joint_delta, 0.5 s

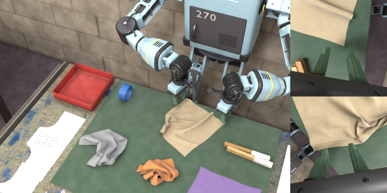R joints 80 19 -86 96 73 -89 4, 415 -38 932, -1 1 -100, 95 -31 -1, 40. L joints 55 35 -57 106 58 -103 -48, 411 179 913, -1 0 -100, -96 27 1, 34. Torso joints 513. Base. Camera 1405 322 2158, -58 -31 -75, -44 90 -3

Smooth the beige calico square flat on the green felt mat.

R481495488519479509526495 L495487491488488510502497 B500500500
